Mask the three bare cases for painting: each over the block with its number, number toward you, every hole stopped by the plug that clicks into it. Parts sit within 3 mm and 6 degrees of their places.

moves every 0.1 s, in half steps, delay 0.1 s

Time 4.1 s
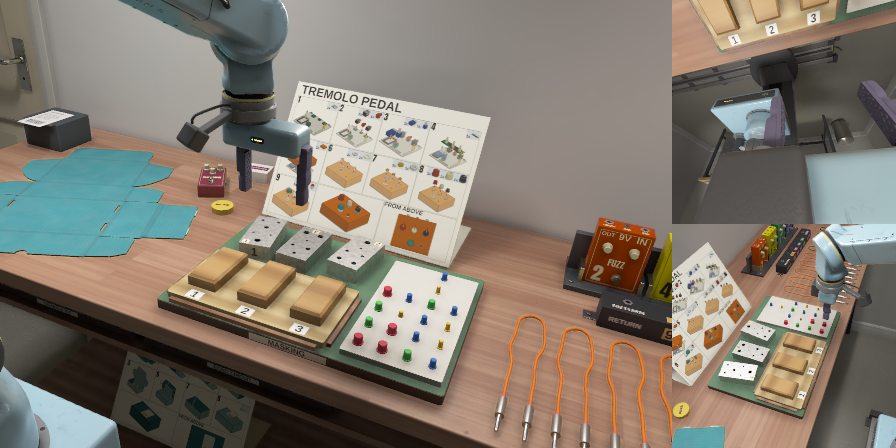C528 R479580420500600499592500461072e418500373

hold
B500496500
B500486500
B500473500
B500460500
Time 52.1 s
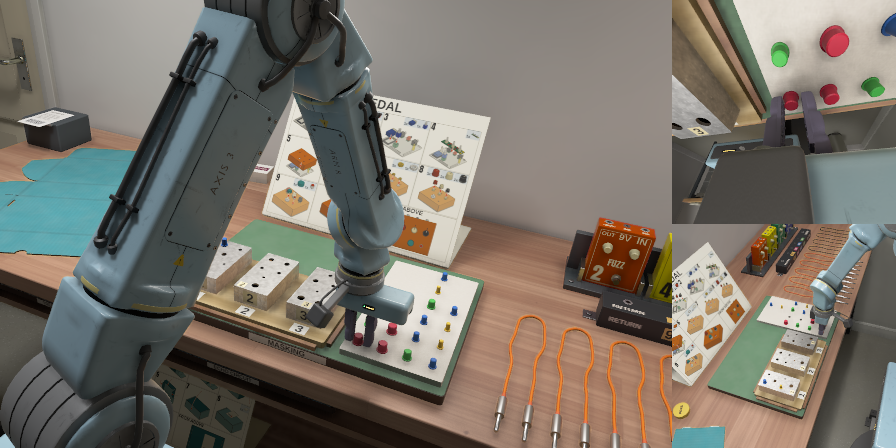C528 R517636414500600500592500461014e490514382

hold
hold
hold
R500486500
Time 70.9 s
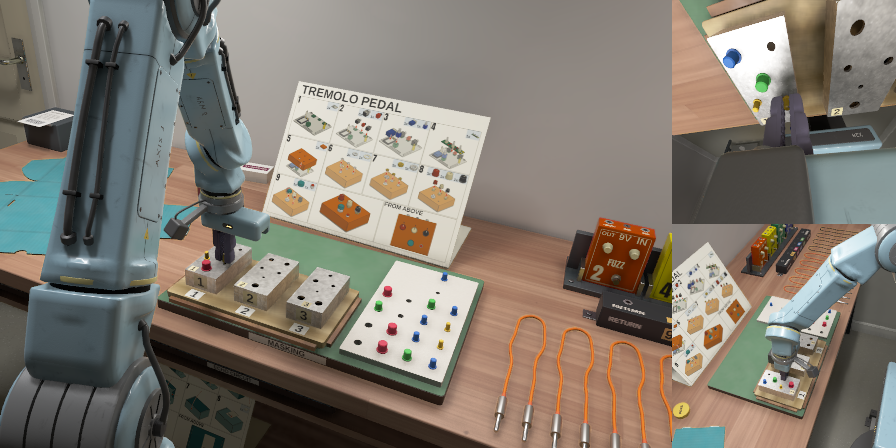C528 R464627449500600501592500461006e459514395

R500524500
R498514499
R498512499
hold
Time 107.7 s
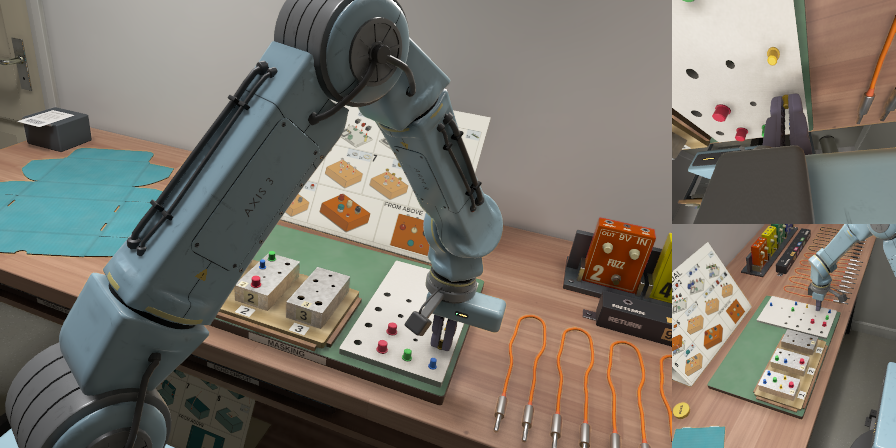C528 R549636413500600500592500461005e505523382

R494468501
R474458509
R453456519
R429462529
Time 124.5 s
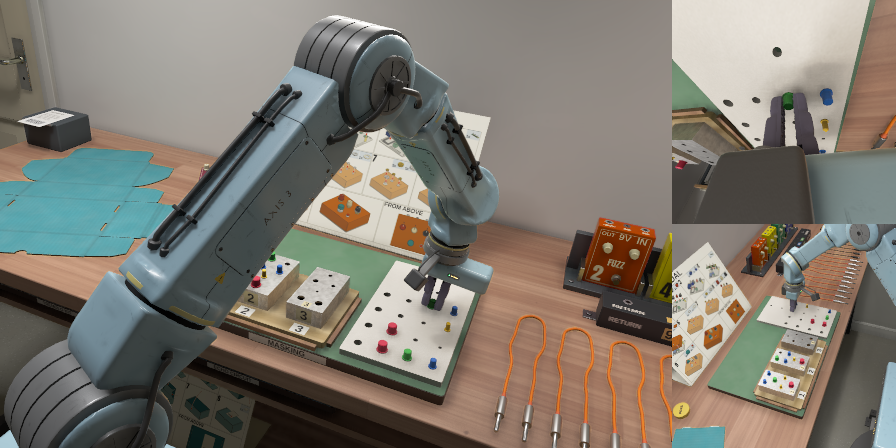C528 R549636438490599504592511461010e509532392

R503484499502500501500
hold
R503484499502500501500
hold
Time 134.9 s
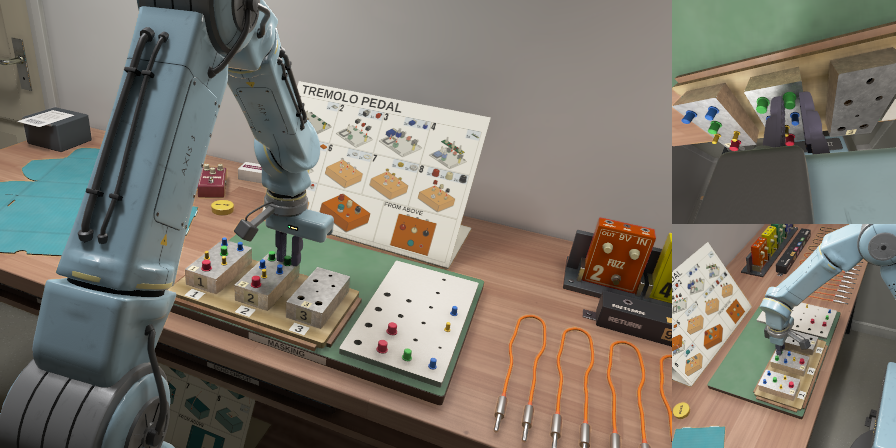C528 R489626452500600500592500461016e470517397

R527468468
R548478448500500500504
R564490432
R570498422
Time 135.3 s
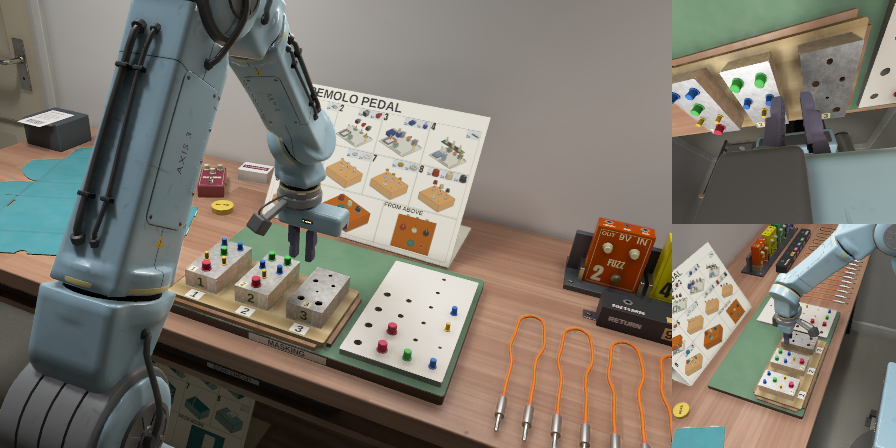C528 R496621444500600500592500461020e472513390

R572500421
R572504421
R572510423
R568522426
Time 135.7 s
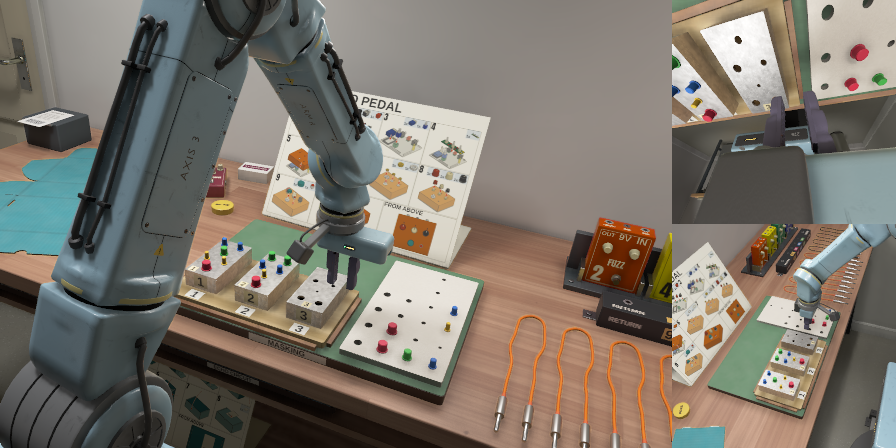C528 R512621426500600501592500461020e478510381

R564538432
R552544446
R536540462
R519526476
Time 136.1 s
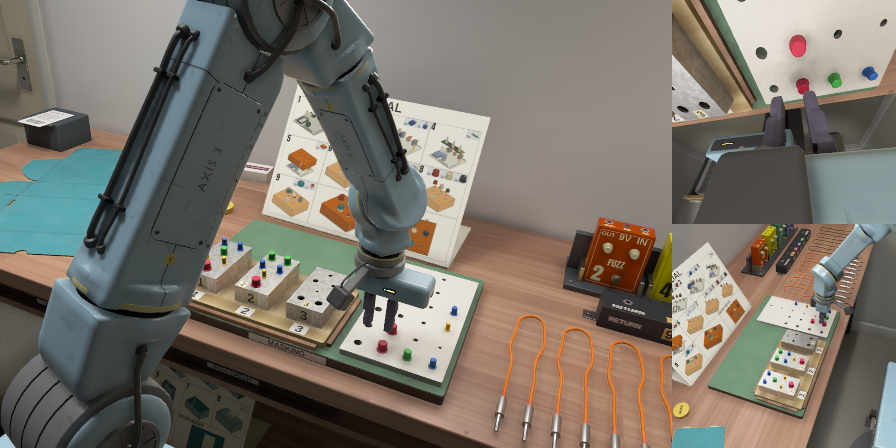C528 R524629413500600500592501461020e487512378

R506510492
hold
hold
hold
hold
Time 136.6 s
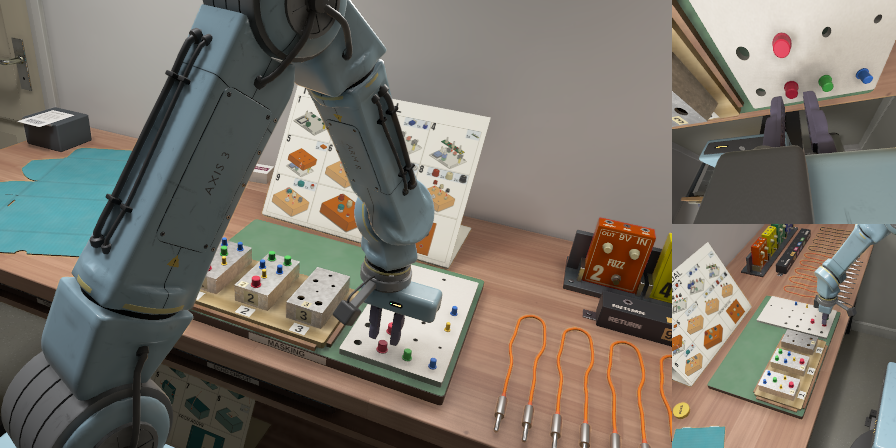C528 R526631411500600500592500461020e490513379

R502516501
R502530501
R502524501
R500510500500500500480
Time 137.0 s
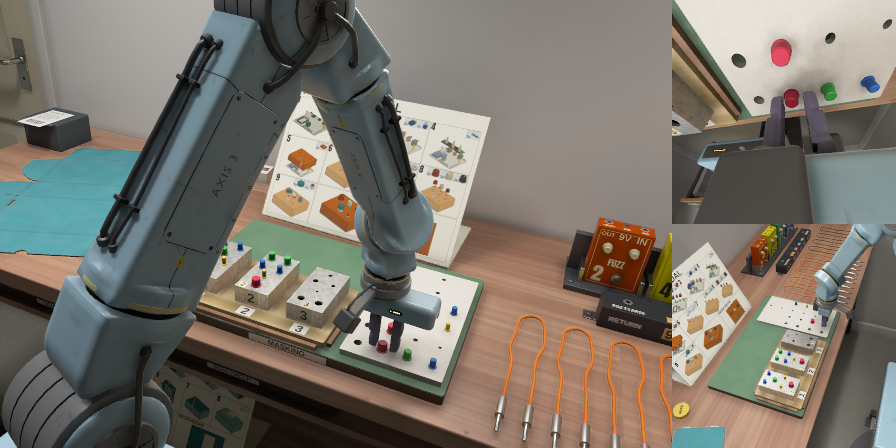C528 R526635411500600500592500461020e492515380

R501504498
R503502499
hold
hold
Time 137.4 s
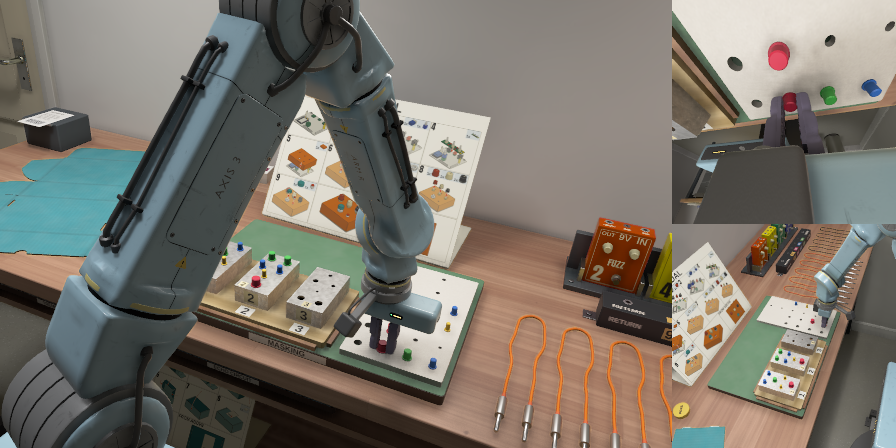C528 R526636411500600500592500461013e493516381

hold
hold
R500496500502500504500
R500490500503500509500
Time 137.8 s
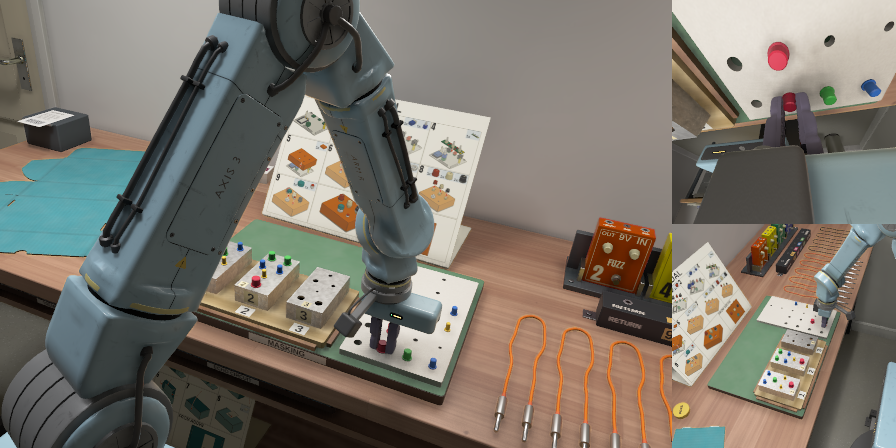C528 R526636411500600500592501461012e493516381

R503488499505500511500
R503486499506500509500
R503484499
hold
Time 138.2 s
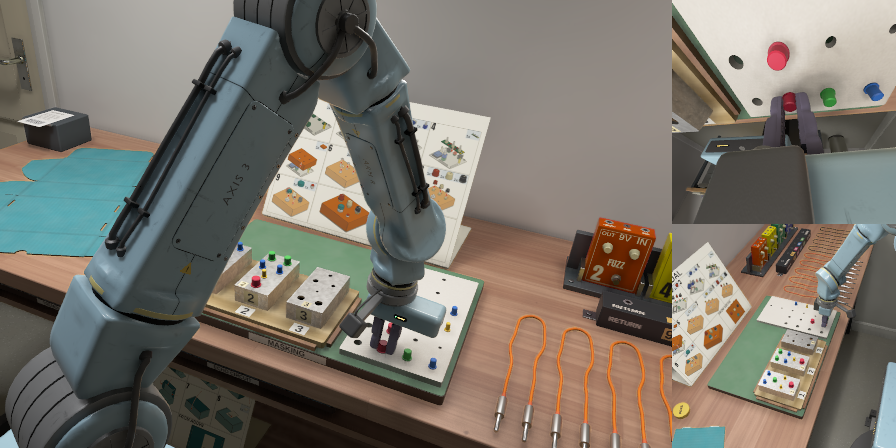C528 R526636411492600503592508461012e497516378

R502486501500500500500
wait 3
R503486499
R503486499502500501500
hold
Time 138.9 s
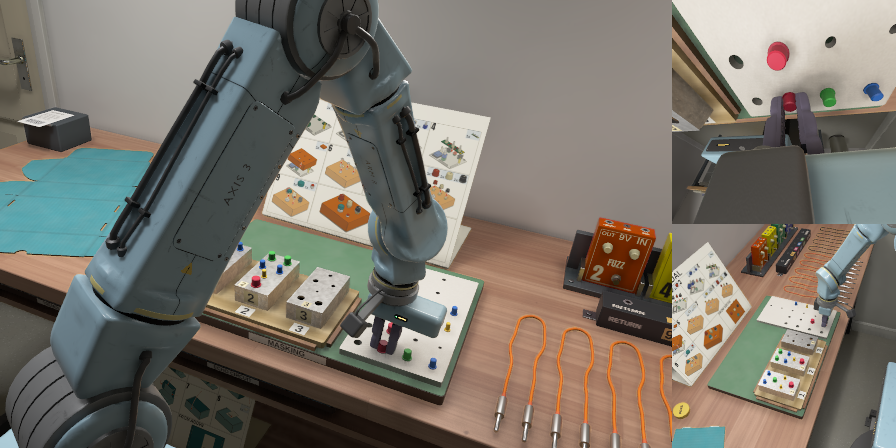C528 R527636411492600503592509461012e497516378

hold
R503486499502500501500
hold
hold
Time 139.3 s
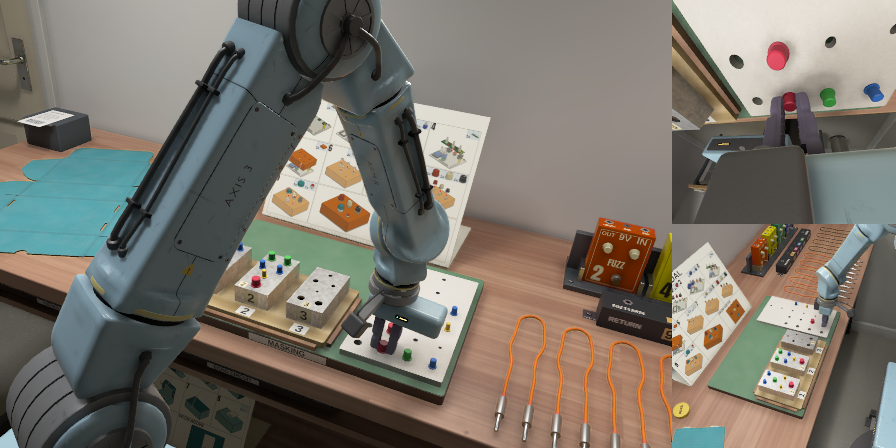C528 R527636411491600504592510461012e498516377

hold
R503486499502500501500
hold
hold
R503486499502500501500
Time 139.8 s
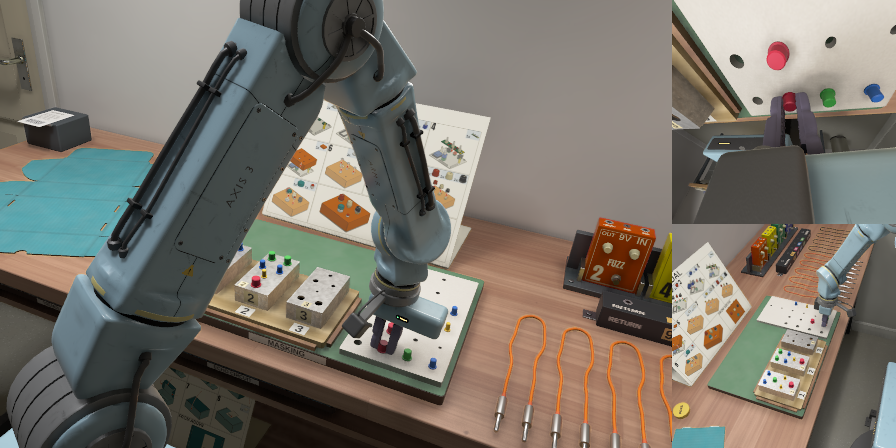C528 R527636411490599504592511461012e498516377

hold
hold
hold
R503486499501500503500
hold
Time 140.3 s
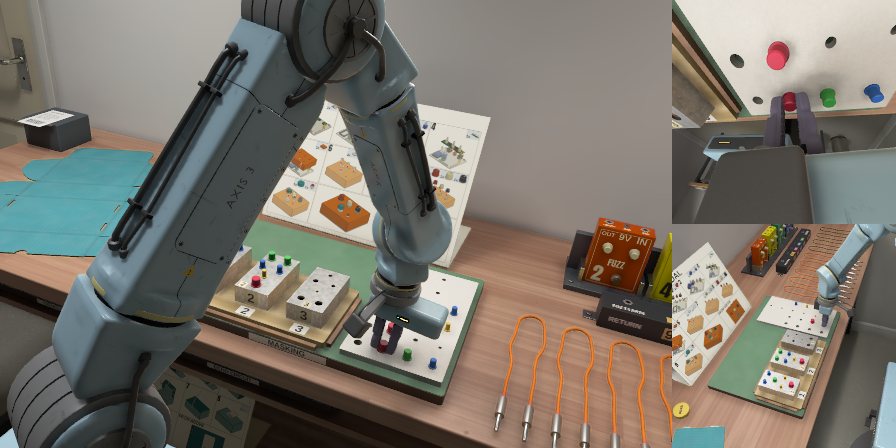C528 R527636411489599505591511461012e499516377

hold
hold
R503486499502500501500
hold
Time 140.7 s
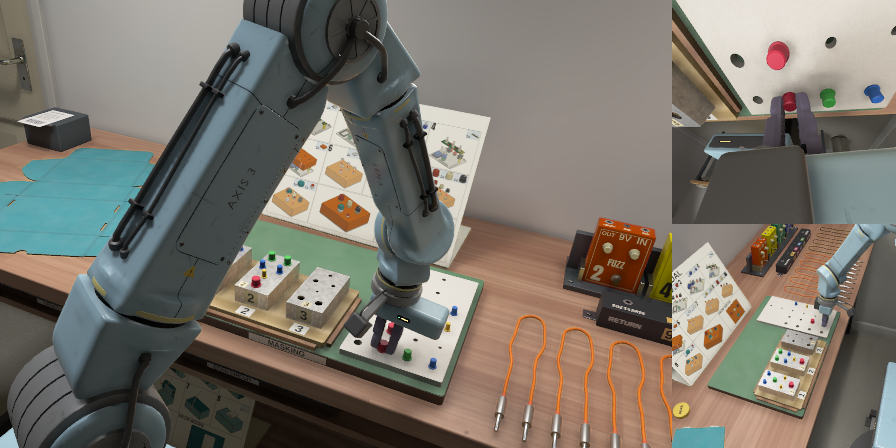C528 R527635411488599505591513462012e499516376

hold
hold
R503486499502500501500
hold
hold
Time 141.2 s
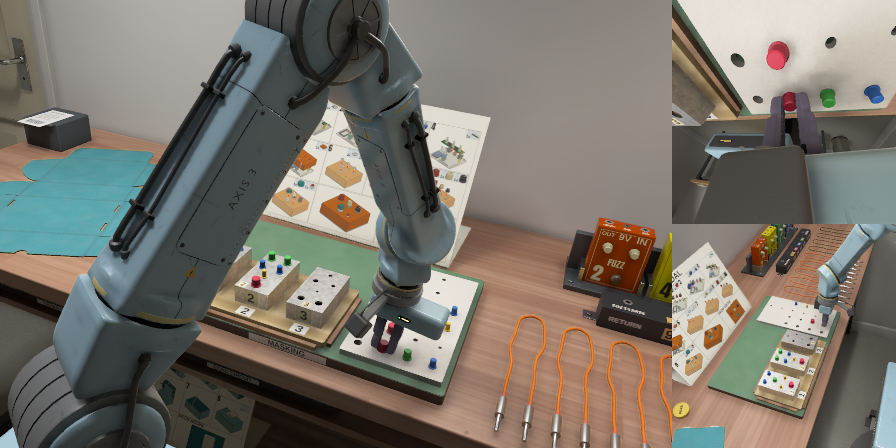C528 R527635411487599505591514462012e500516376

hold
R501486498501500503500
hold
hold
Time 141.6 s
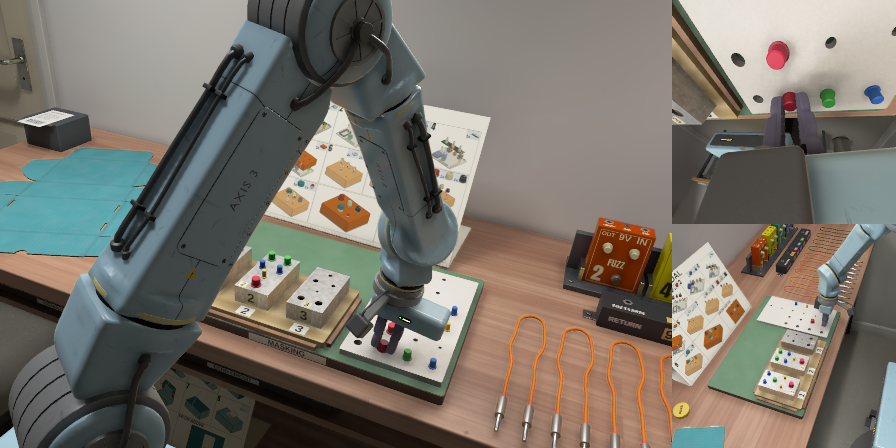C528 R527635411486599506591515462012e500517376

hold
R500488500502500501500
hold
hold
hold
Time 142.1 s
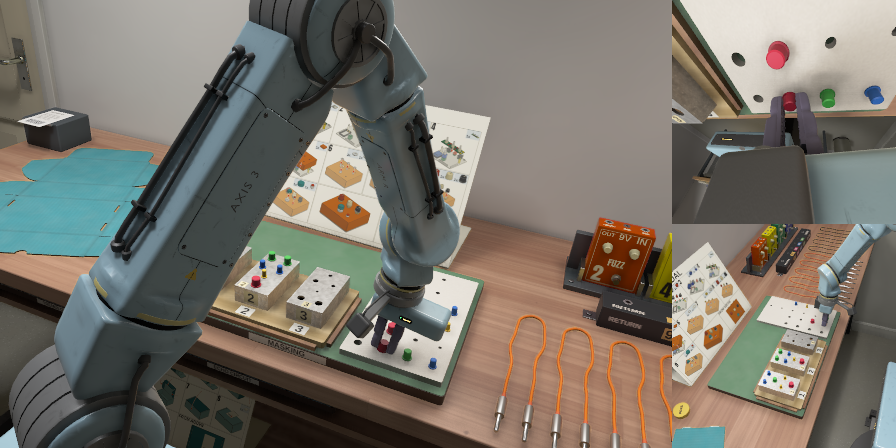C528 R527635411485599506591516462012e500517375

R500488500501500503500
hold
hold
R500488500
hold
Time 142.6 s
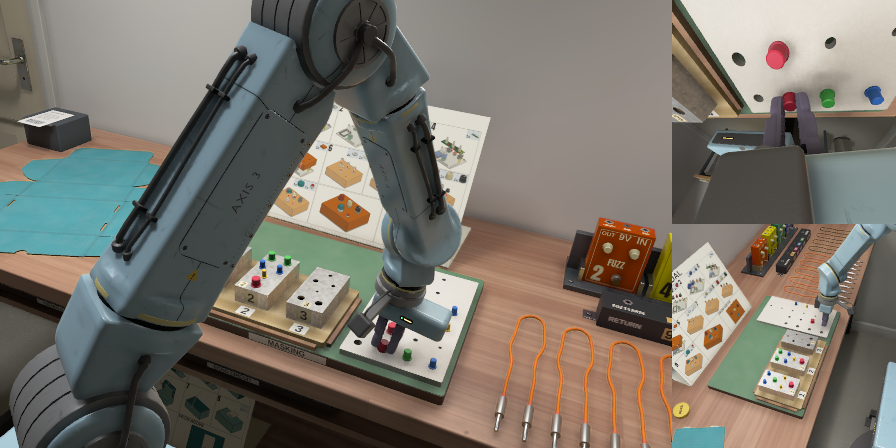C528 R527635411484599506591517462012e501517375

hold
R500488500502500501500
hold
hold
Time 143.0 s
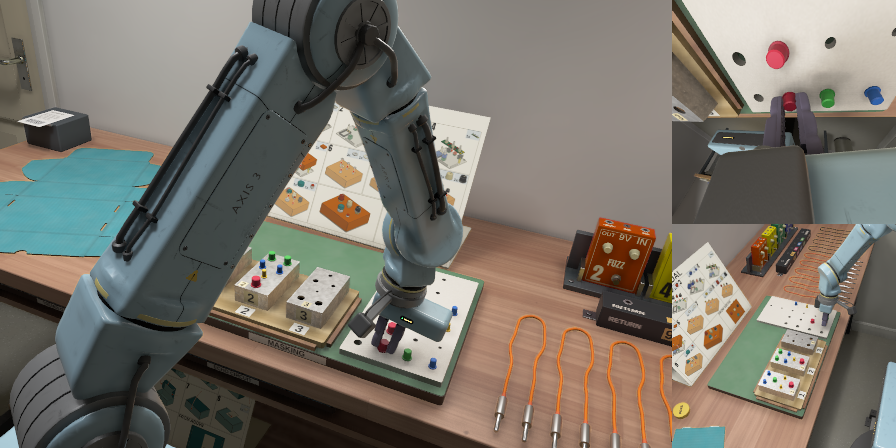C528 R527635411483598507591518462012e501517375

R500488500
R500488500502500501500
hold
R501500498
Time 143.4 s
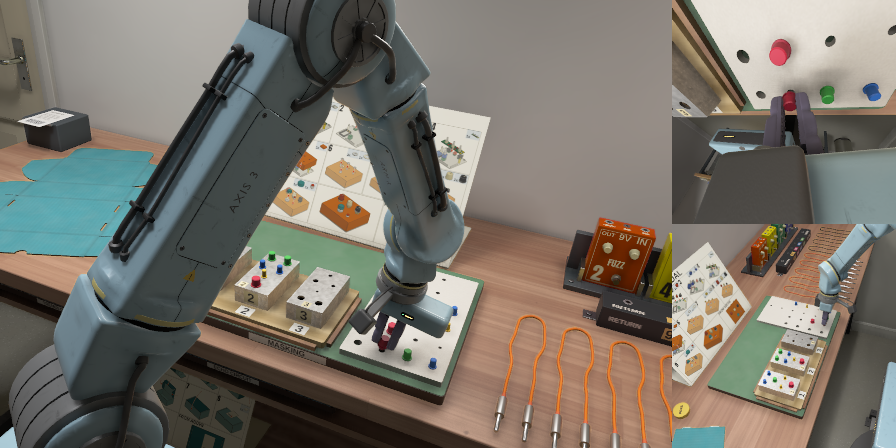C528 R527633411483598508591518462012e501516374

R501500498499500502500
hold
hold
hold
R497494501495500487500
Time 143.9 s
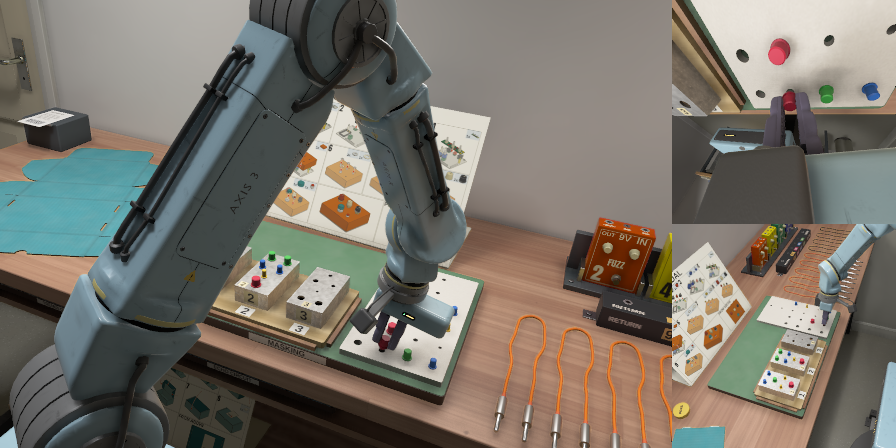C528 R527633411483598507591519462012e501516374

R494484501489500473500
R482474509490500479500
R469470517
R447468531498500496500
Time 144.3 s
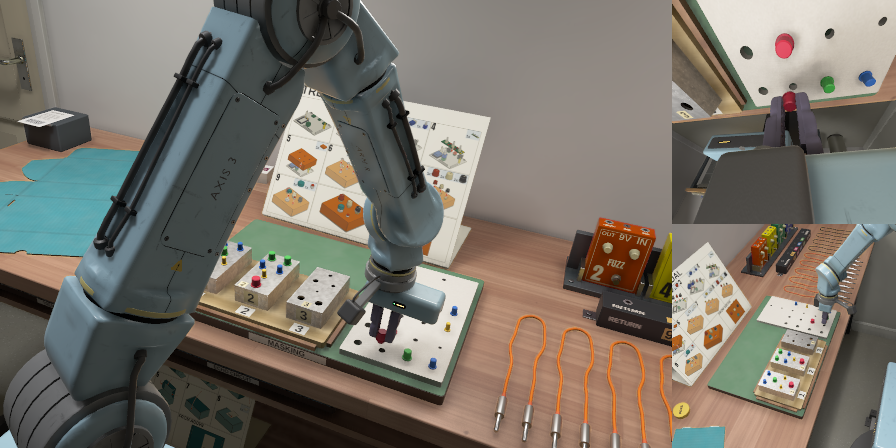C528 R525630412495600502592505461012e492513377

R427468542
R416478549498500496500
R416490549
R423498544498500499500
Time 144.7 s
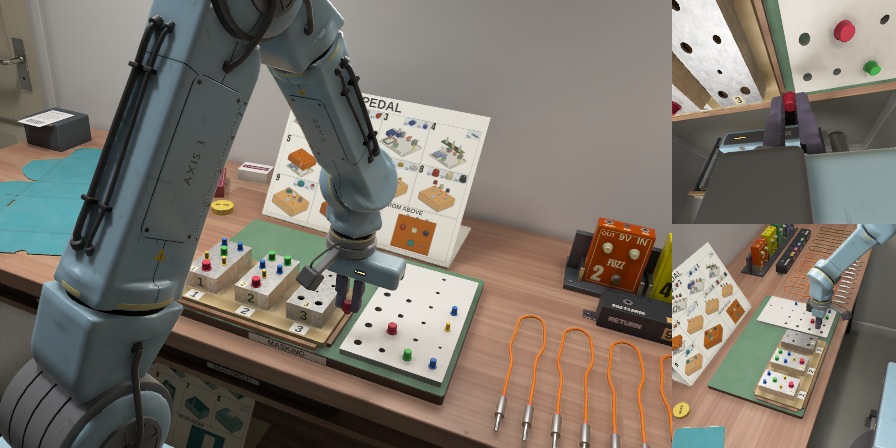C528 R511624420498600501592502461012e480509378

R437502535
R459504525500500500500
R475504515
R488502506
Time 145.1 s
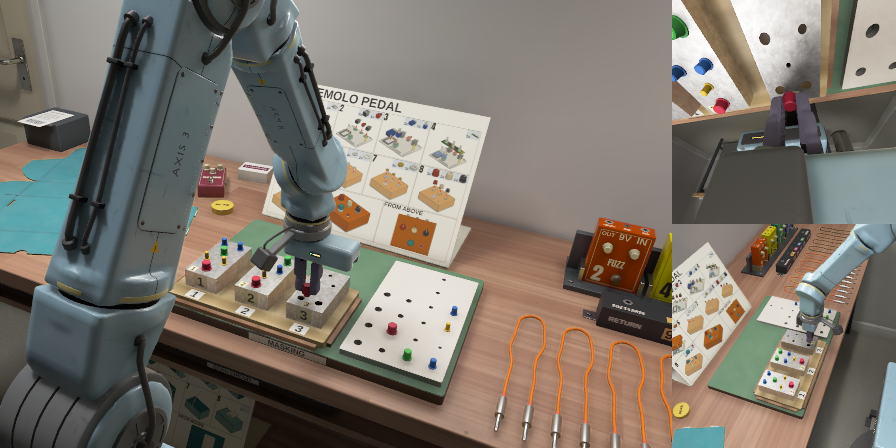C528 R497624428500600500592500461012e474509382

hold
hold
hold
hold
R500506500
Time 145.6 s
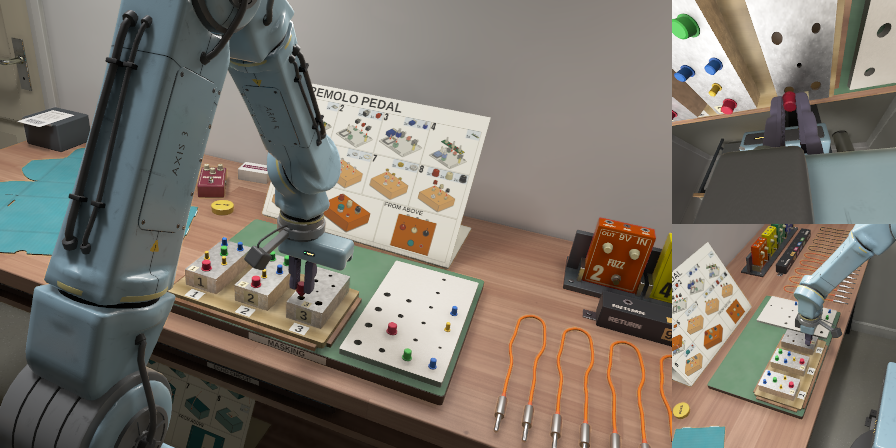C528 R496624429499600500592501461012e473509382

R499512502
R499514502
R500514500
R500522500
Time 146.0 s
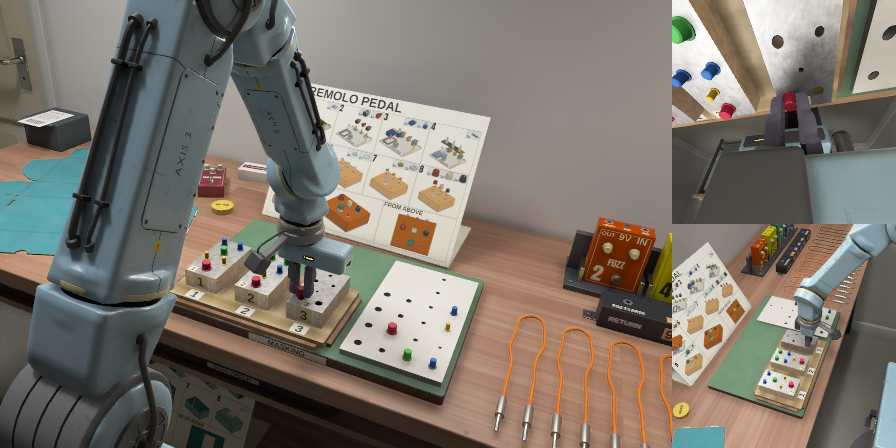C528 R496627429499600500592501461012e474510384

R500526500
R500528500498500499500
R500522500
R500512500
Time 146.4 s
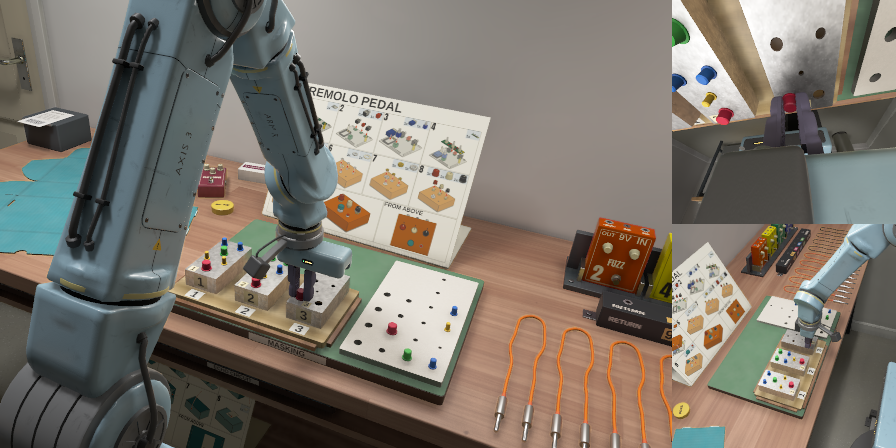C528 R496628429501600500592499461012e474511385

R500504500
R500502500
hold
R500500500
hold
R500500500500500500510
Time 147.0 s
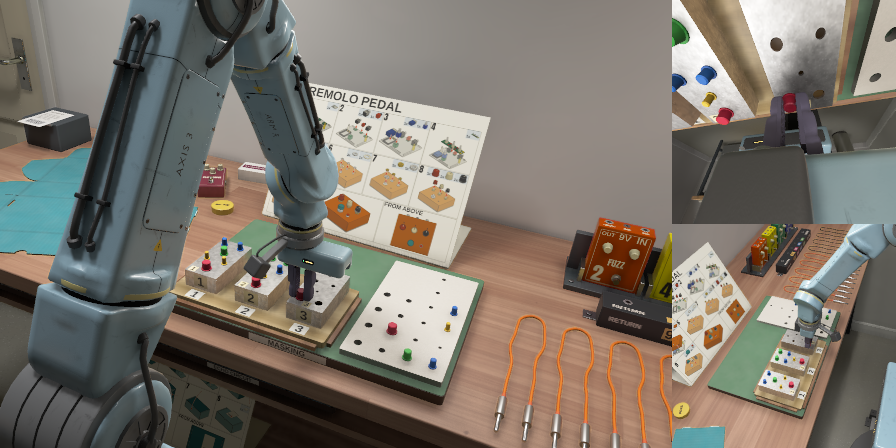C528 R496628429500600500592500461012e474511385

R500500500500500500507
hold
hold
R500498500
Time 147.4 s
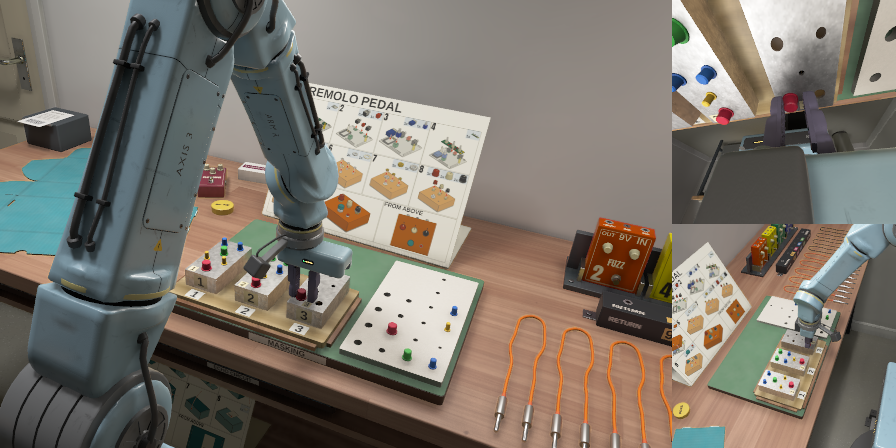C528 R496628429500600500592500461020e474511385

R497484501
R501468498
R525466485
R554474471
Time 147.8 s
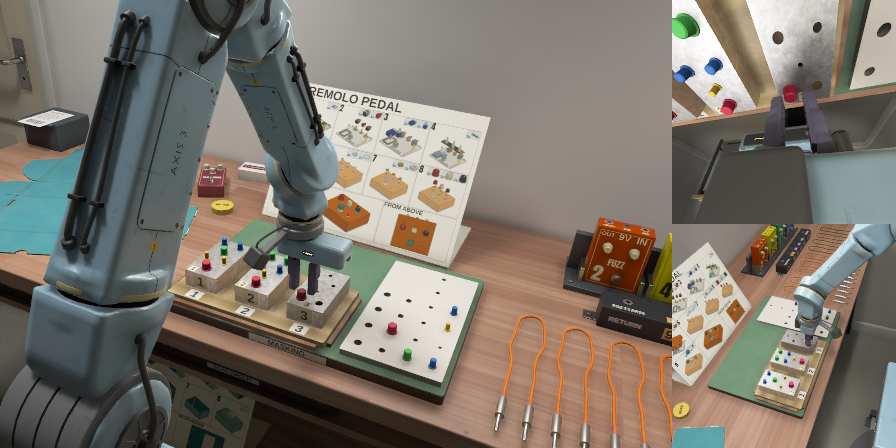C528 R496623428500600500592500461020e473509382

R577486458
R589494452
R597504448
R594514448
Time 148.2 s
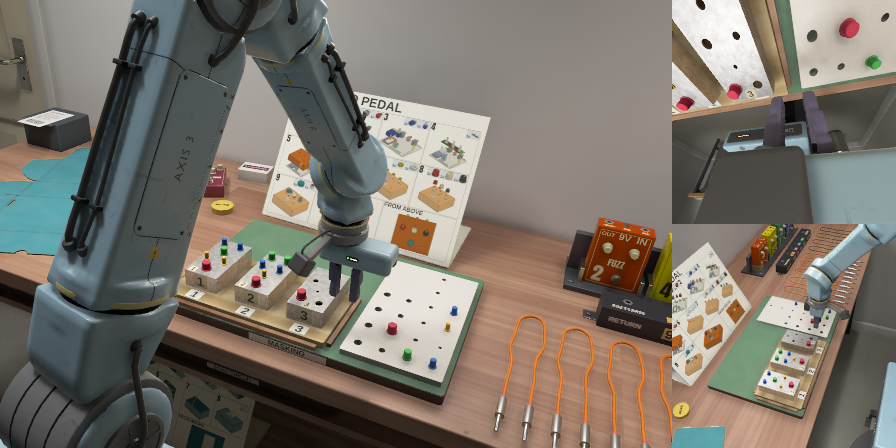C528 R514621419500600500592500461020e478508377

R586530452
R578544457
R560544469
R535534481
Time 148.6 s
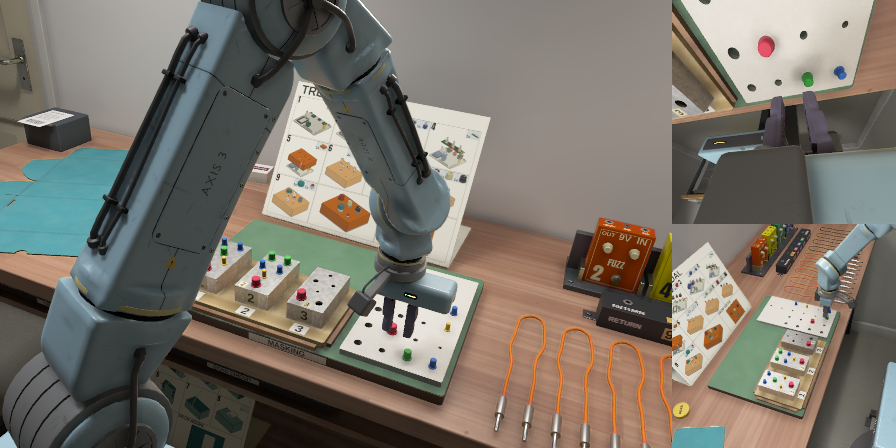C528 R532628409500600500592500461020e490512376

R516518491
hold
R500500500
hold
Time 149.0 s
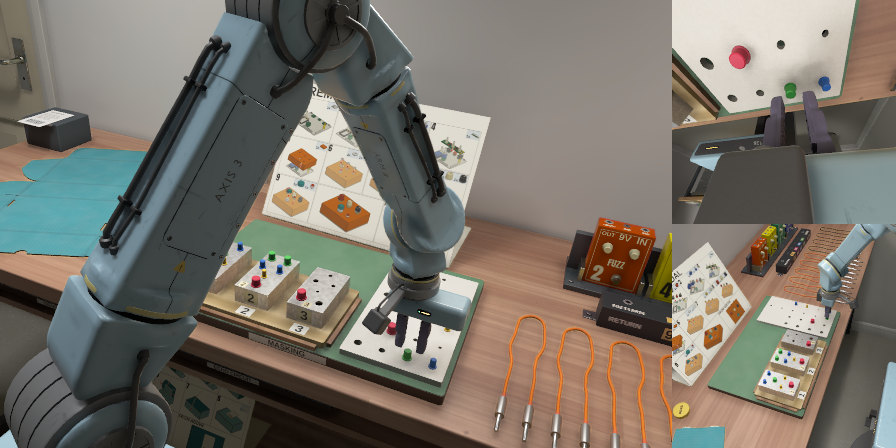C528 R535631407500600500592500461020e495515377

hold
R500514500
R500528500
R503524499
R501512498500500500481
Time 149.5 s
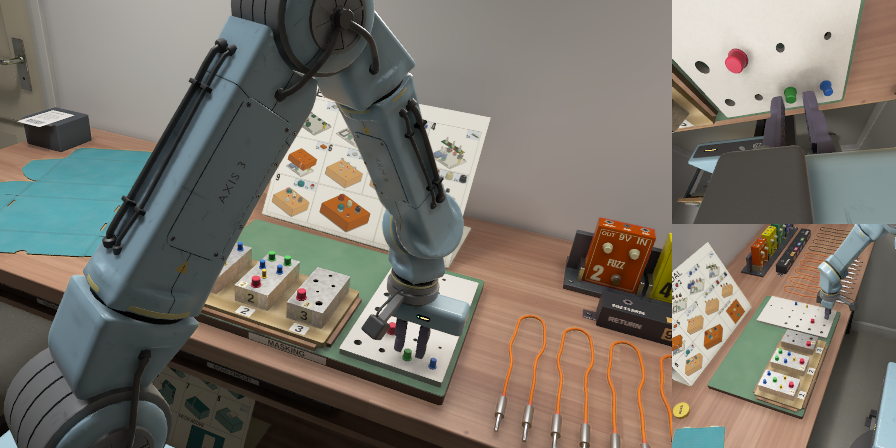C528 R535634407500600500592500461020e497516378

R501504498
R503502499
hold
hold
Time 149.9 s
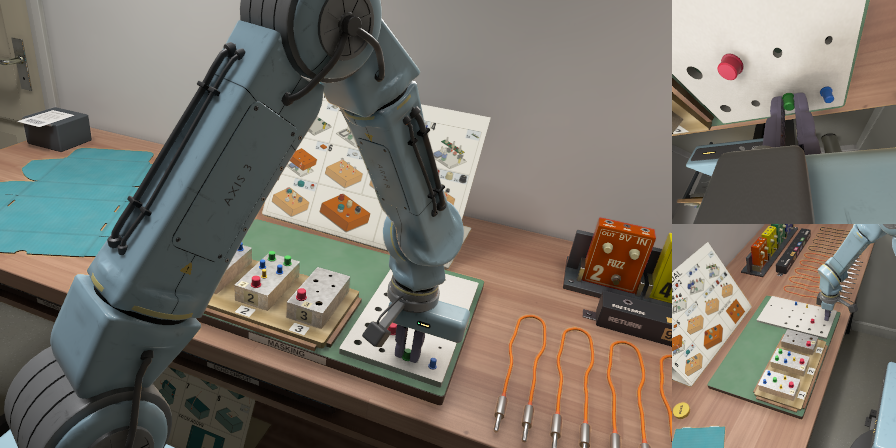C528 R535636407500600500592500461011e498517379

hold
hold
R500494500504500505500
R502490501505500511500
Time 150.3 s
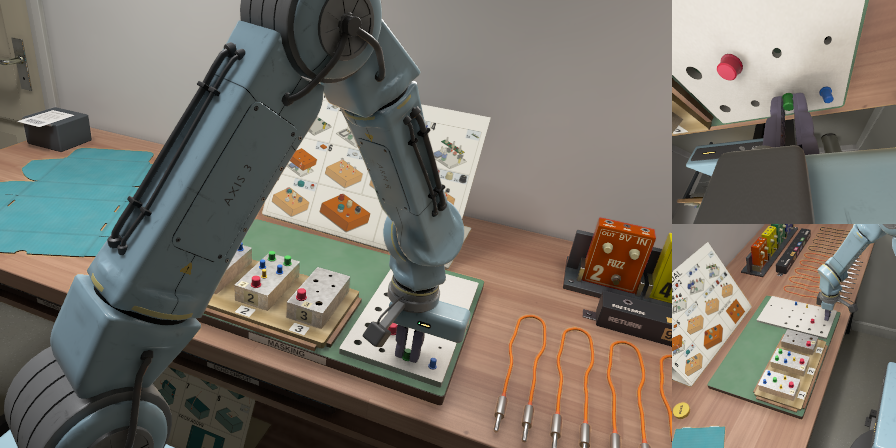C528 R535636407500600500592500461010e498517379

R503486499505500511500
R503484499504500508500
hold
hold
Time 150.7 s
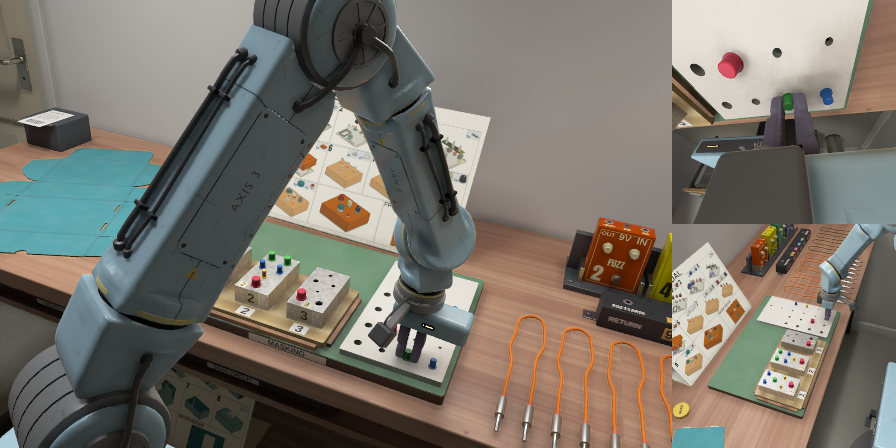C528 R535636407493600502592508461010e502518376

R503484499502500501500
hold
hold
hold
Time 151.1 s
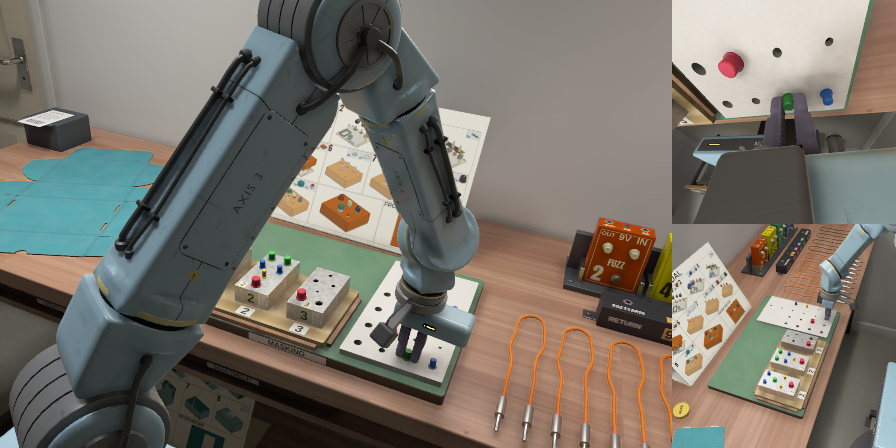C528 R535636407491600503592509461010e502518376

R503484499502500501500
hold
hold
hold
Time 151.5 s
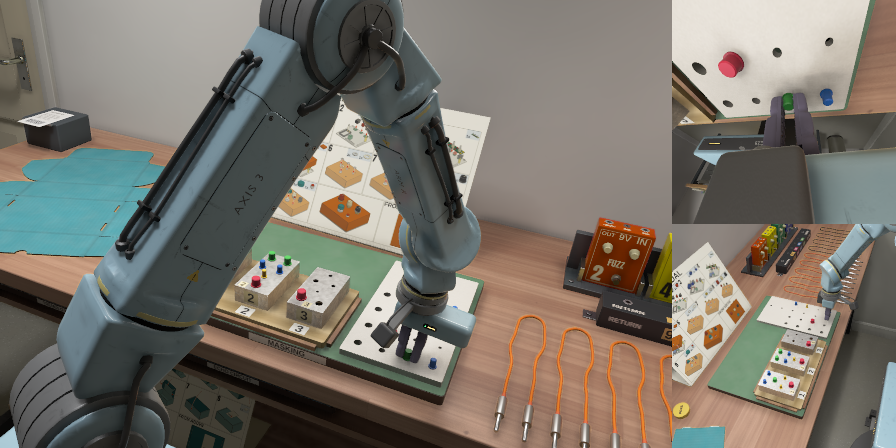C528 R535636407491600503592510461010e503518375

R503484499502500501500
hold
hold
hold
R503484499502500501500
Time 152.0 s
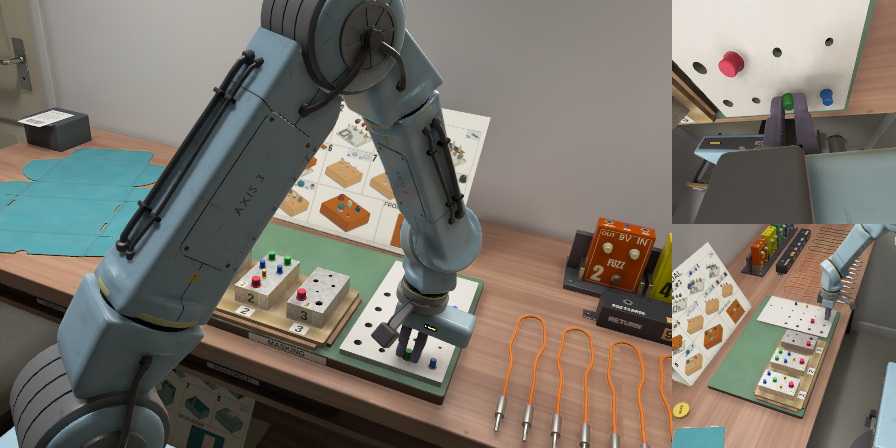C528 R535636407490599504592511461010e503518375

hold
hold
R503484499502500501500
hold
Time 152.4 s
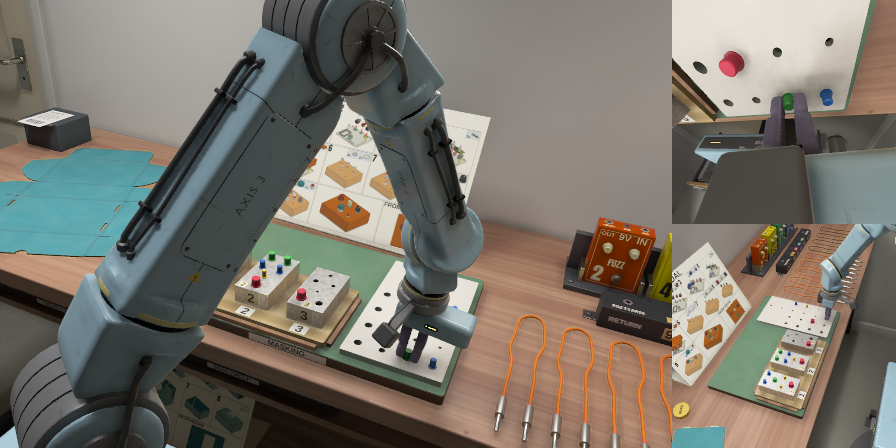C528 R535636407489599504592512462010e503518375

hold
hold
R503484499502500501500
hold
hold
